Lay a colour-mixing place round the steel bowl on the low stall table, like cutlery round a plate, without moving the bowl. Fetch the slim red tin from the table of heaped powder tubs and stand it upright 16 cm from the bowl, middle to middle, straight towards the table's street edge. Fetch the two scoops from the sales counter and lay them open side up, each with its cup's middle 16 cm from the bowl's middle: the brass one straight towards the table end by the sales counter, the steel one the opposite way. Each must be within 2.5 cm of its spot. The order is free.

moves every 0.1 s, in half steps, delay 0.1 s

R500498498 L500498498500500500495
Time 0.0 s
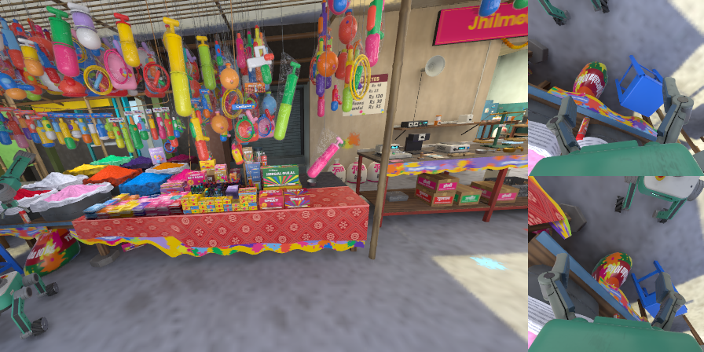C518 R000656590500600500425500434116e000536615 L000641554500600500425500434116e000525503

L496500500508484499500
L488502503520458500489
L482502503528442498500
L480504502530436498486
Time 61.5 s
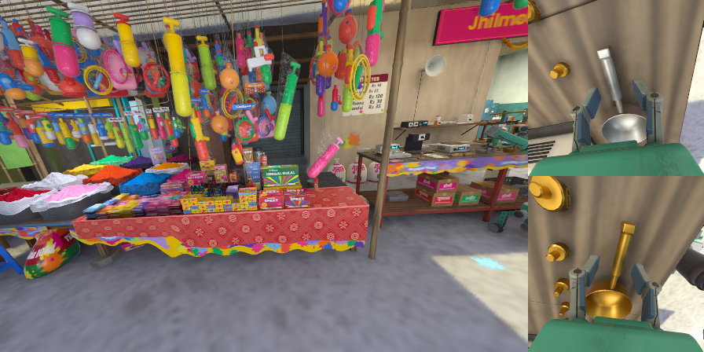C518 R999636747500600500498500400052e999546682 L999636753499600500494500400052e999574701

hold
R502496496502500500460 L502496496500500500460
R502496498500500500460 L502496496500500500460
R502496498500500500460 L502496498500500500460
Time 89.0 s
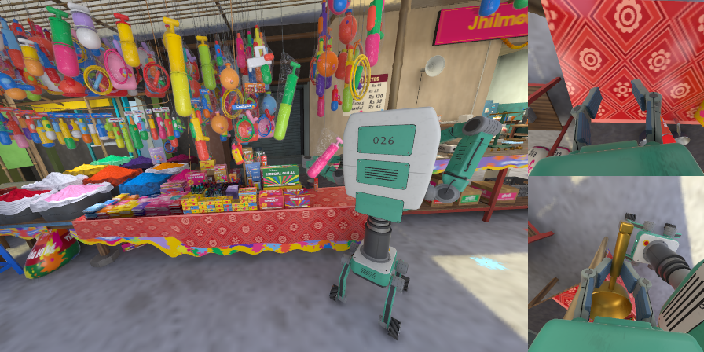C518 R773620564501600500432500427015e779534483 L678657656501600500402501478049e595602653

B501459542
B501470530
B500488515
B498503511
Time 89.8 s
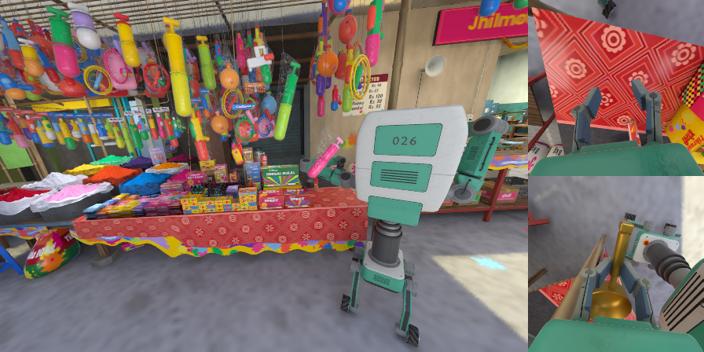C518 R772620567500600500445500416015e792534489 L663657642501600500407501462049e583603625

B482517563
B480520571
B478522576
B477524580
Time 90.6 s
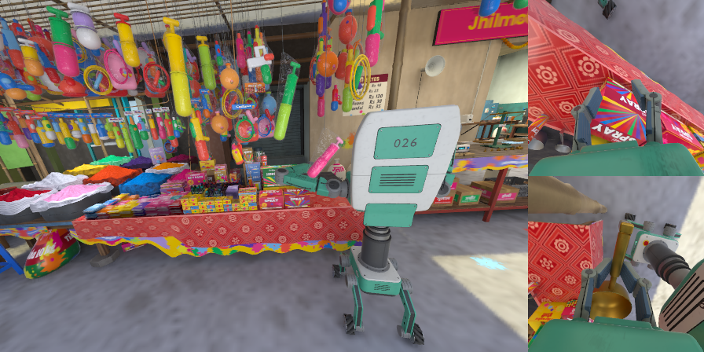C518 R720620584500600500484500401015e772534520 L590656608501600501431501428049e525603562

B481519564
B485516555
B488513545
B491510534
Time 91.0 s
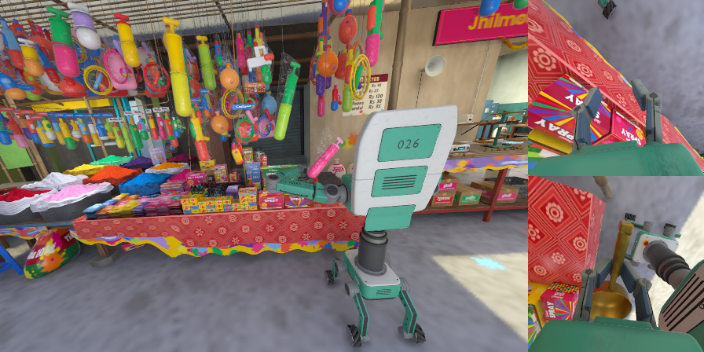C518 R697620585500600501502501400015e758534531 L565656585501600501445501417049e508602526

B494507521
B498503510
B502500509
B507500518
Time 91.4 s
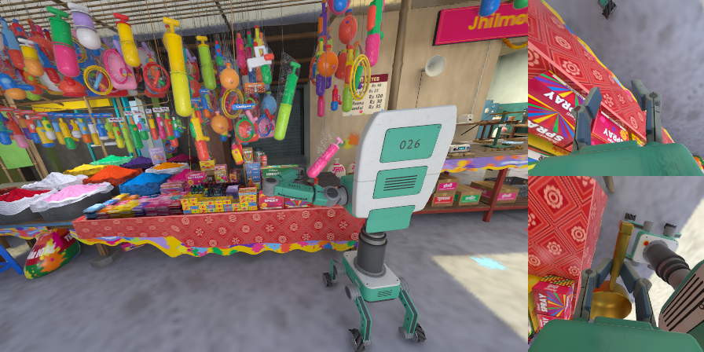C518 R690620584500600501508501400015e753534535 L558656577500600501449501414049e504602512

B512501531
B517502543
B520503554
B523503564
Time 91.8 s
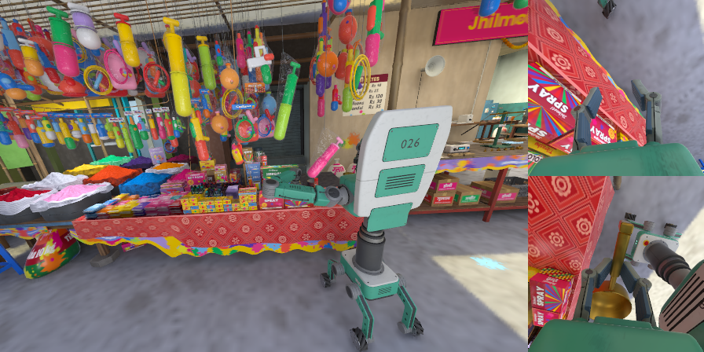C518 R680620592500600500518501402015e748534547 L550656571500600501458501409049e502602503

B526503571
B528503576
B529504579
B529504580
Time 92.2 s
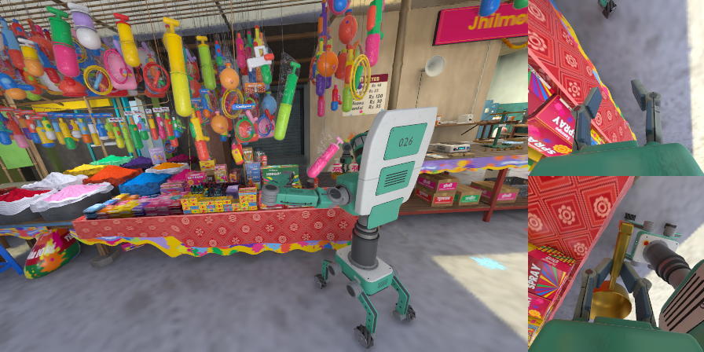C518 R657620604500600500538500407015e733534572 L533656556500600501478501402049e501603481

B528504578
B526503574
B524503567
B521502559
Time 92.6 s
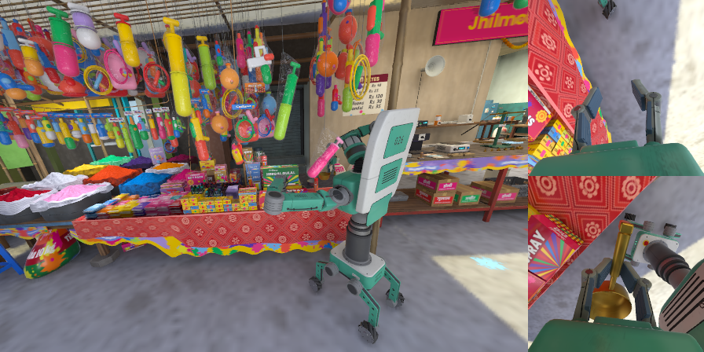C518 R633620610500600500555500416015e711534597 L522656540500600501498501400049e505603456

B517502548
B513501537
B509501524
B504500511
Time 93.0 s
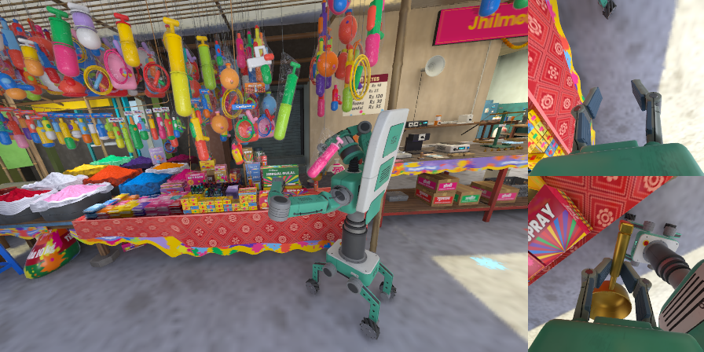C518 R614620612500600500567500426015e695534611 L515656525500600501513501401049e511603441

hold
hold
L502496500
hold
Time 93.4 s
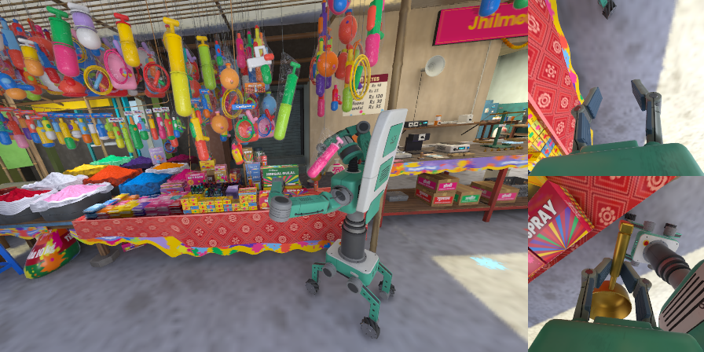C518 R613620612499600500568501427015e693534612 L515656524500600501514501401049e512602439

hold
hold
R529510536500520500500e521514536
R554524573500540500500e549532570
R569534592498550502500e565546587
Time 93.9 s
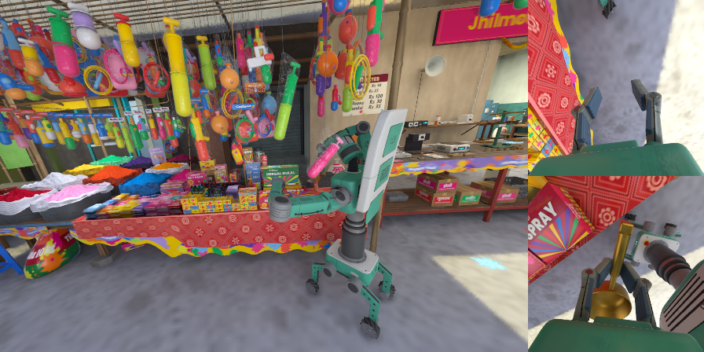C518 R615620614500600501564501423015e694534614 L514656524500600501514501401049e512602439

R569532592500550500500e566552583
R567530590500550500500e564556575
R565532587500550500500e558546551
R565532587502550498500e550532526
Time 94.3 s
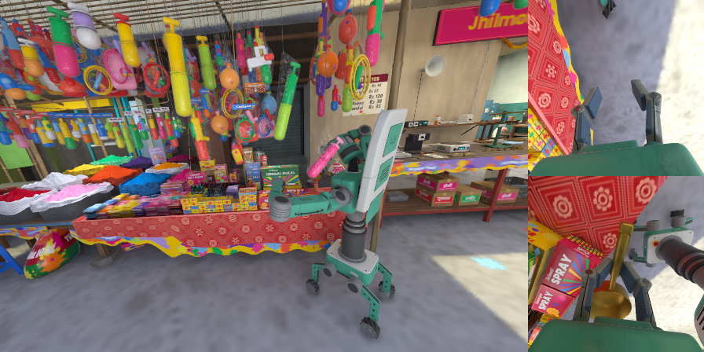C518 R628628633499600499533500406015e709545632 L515656524500600501514501401049e512602439

R567530588502550498500
R567528590502550500500
R567530592502550500500
R567530592502550498500e531520511
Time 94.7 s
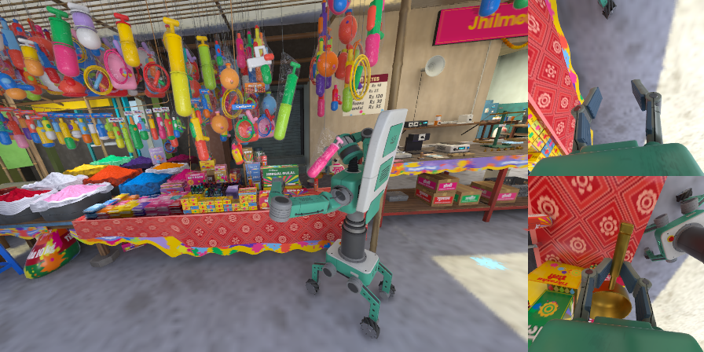C518 R641635652499600499498499400015e720551636 L514656524500600501514501401049e512603439

R565530589502550498500e527522514
R565530589502550500500
R565530589502550500500
R565532589502548500500
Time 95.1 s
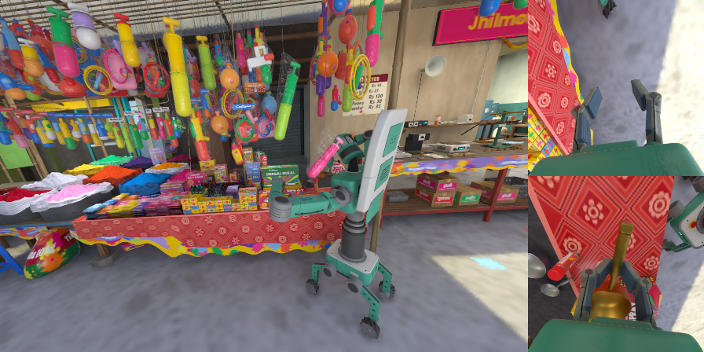C518 R654642671500600500463499407015e727556639 L514656524500600501514501401049e512603439

R561534589500548498500
R555536589502546500500
R549540588502542500500
R541544586502538500500
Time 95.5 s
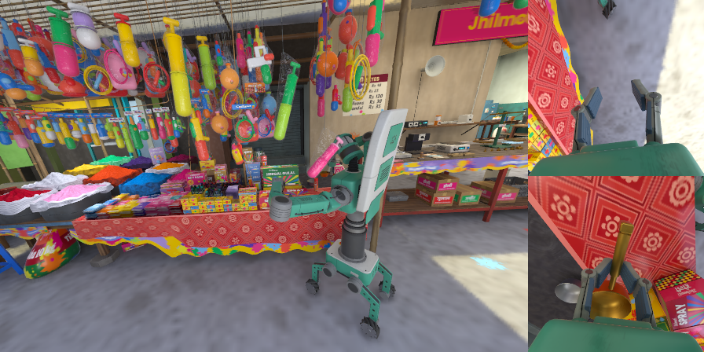C518 R666650689500600499434499425015e728560642 L515656524500600501514501401049e512603439

R534550583502536498500
R526554582502534498500
R520556580502530500500
R516558579504528502500
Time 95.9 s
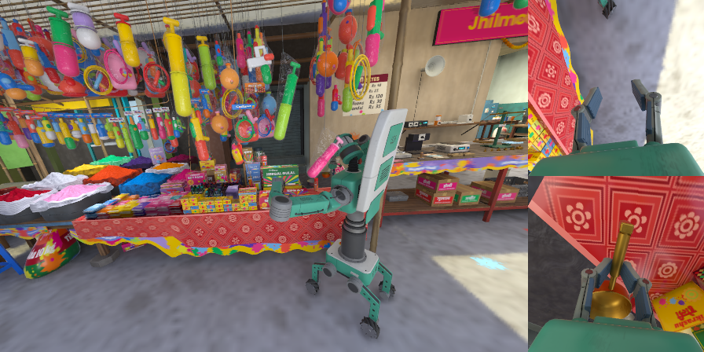C518 R674661707501600499416500445015e723567650 L515656524500600501514501401049e512603439

R514562577504526500500
R512562579502526500500
R510562579502526500500e454576545
R510562579504528502500e459584541
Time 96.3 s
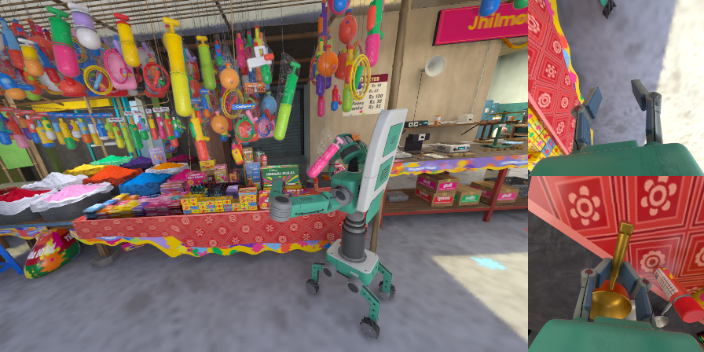C518 R677675723501600499407500463015e714579659 L515656524500600501514501401049e512603439

R510558571504526500500
R506534547504516500500
hold
hold
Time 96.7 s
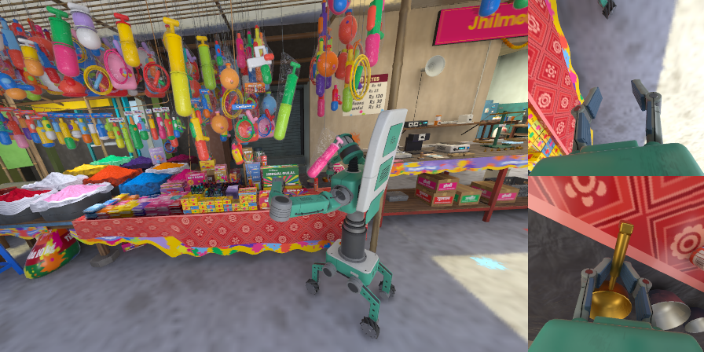C518 R679687737501600499402500479015e706595666 L515656524500600500514500401049e512603439

R498492498
hold
hold
hold
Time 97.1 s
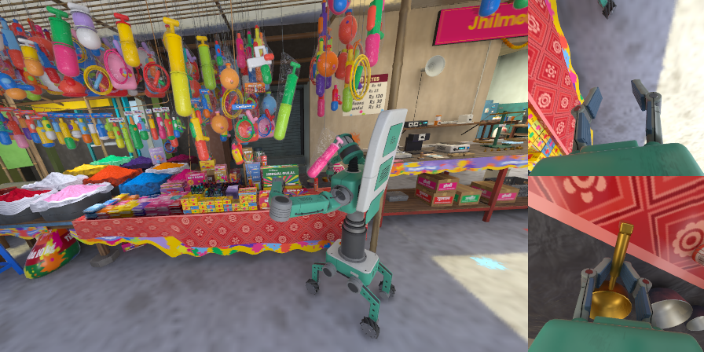C518 R679687738500600500402500479015e706595666 L515656524500600500514501401049e512603439

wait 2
R498494498
hold
R498494496
hold
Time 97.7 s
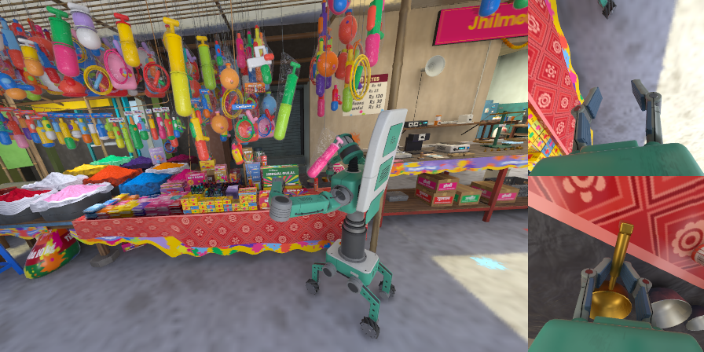C518 R678687737500600500402500479015e706594666 L515656524500600500514501401049e512603439

R500494498
hold
R500502500
R500518500
R500532502
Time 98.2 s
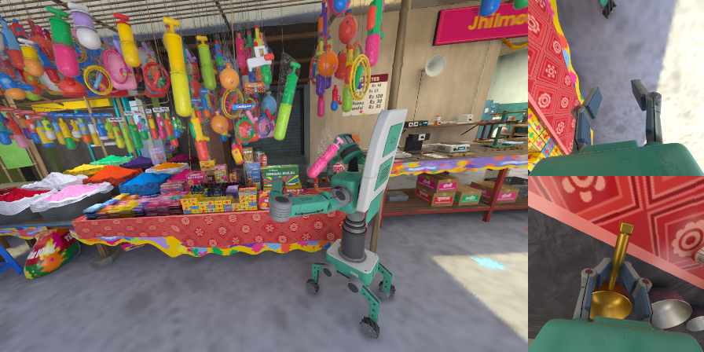C518 R678688738500600500402500479015e706595666 L515656524500600500514501401049e512603439

R502536504
R502530504
R502524502
R500518500
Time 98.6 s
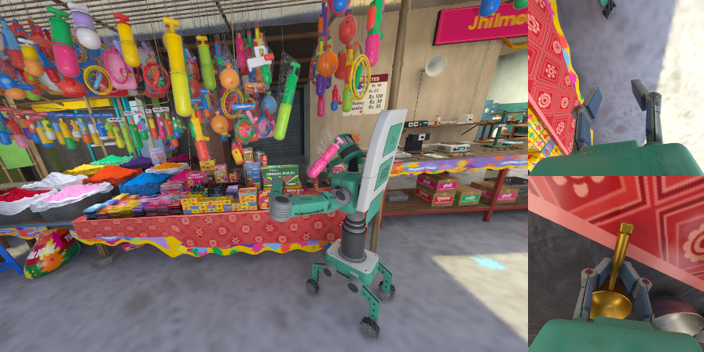C518 R678695739500600500402500479015e704600668 L515656524500600500514501401049e512603439

R500514498
R500508496
hold
R500496498
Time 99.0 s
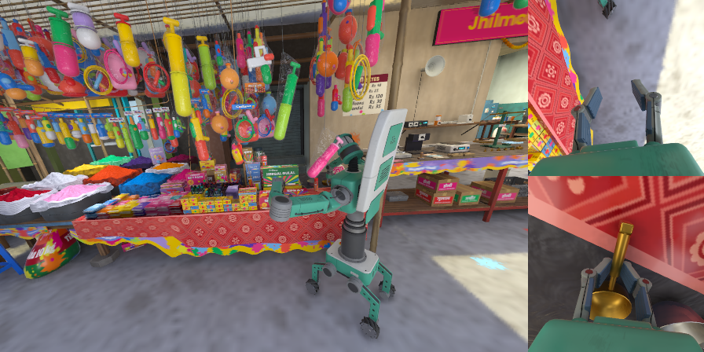C518 R678699739500600500402500479015e703603668 L515656524500600500514501401049e512603439

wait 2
R500496498500498500534
hold
R500496498500500500500
hold
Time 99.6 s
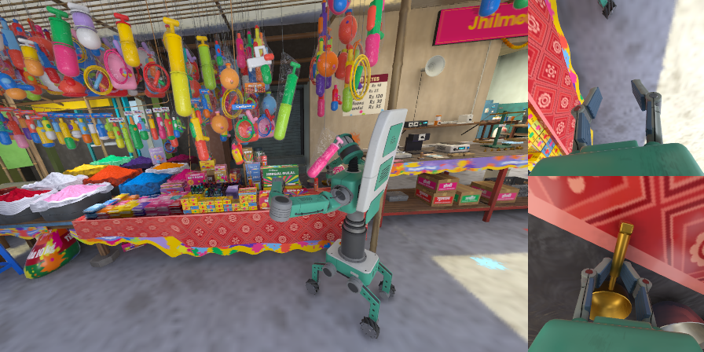C518 R678699739500600500402500478015e703603668 L515656524500600500514501401049e512603439

hold
hold
hold
hold
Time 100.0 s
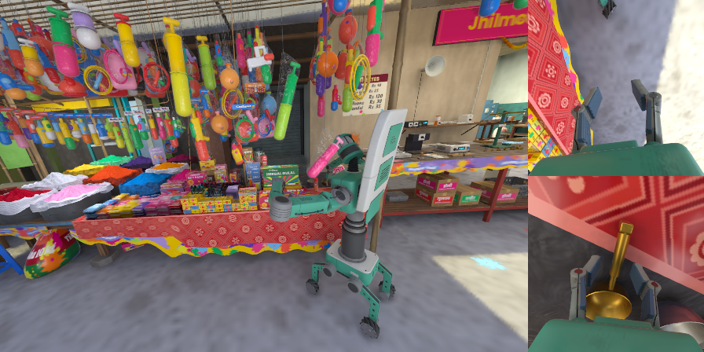C518 R678699739500600500402500478049e703603668 L515656524500600500514501401049e512603439

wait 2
R500468494
R501440488500500500503
R499420484500500500503
R498420478500500500510
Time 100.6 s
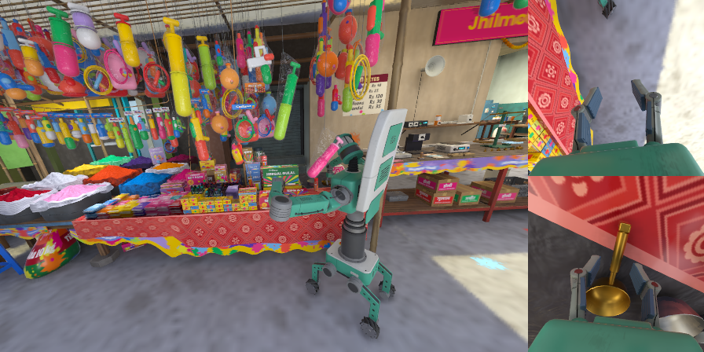C518 R678693738500600500402500478049e704598667 L515656524500600500514500401049e512603439

R494414471e526442480
R493406463500500500515
R491402459
R489400457498500500507
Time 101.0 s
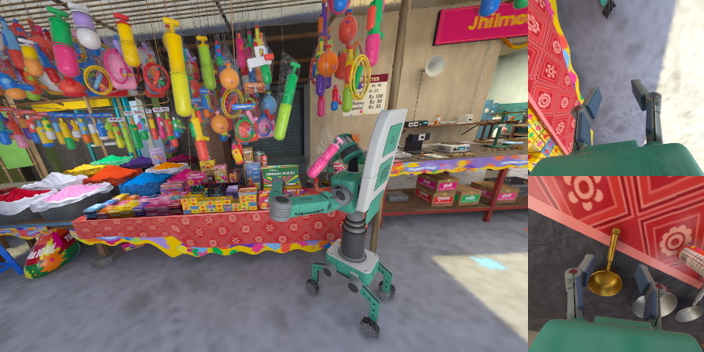C518 R677676733500600501402500478066e710585663 L515656524500600500514500401049e512603439

R490400455
R489400457498500500508
R491400457e517450465
R491406459e515456467
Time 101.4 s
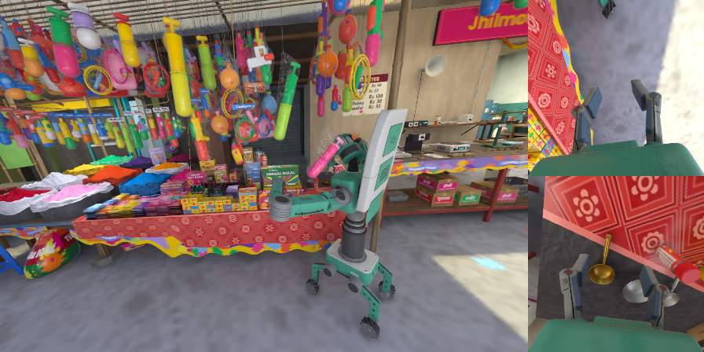C518 R675656724499600500402499478081e715571655 L515656524500600500514500401049e512603439

R494440471e506474480
R497476488
hold
hold
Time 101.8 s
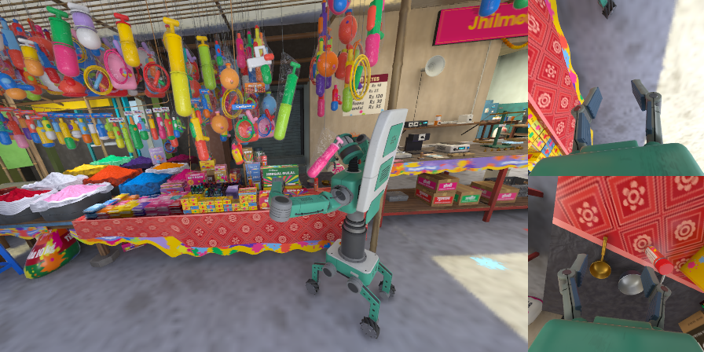C518 R674644718500600500402500479081e718565649 L515656524500600501514501401049e512603439

hold
hold
hold
hold
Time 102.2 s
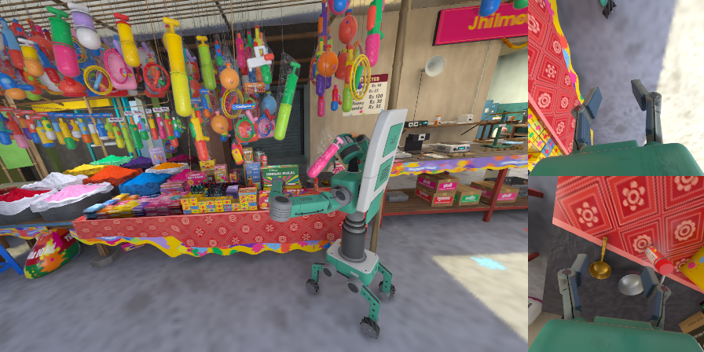C518 R674644718500600500402500478081e718565650 L515656524500600500514501401049e512603439

hold
R502498498
hold
hold
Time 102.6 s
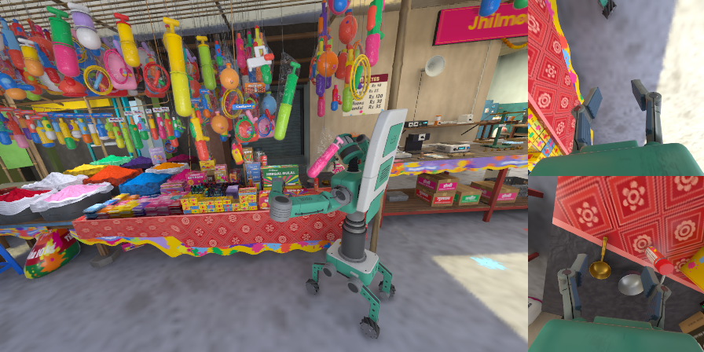C518 R674644719500600500402500478081e718565650 L515656524500600500514501401049e512603439

hold
hold
hold
hold
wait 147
done
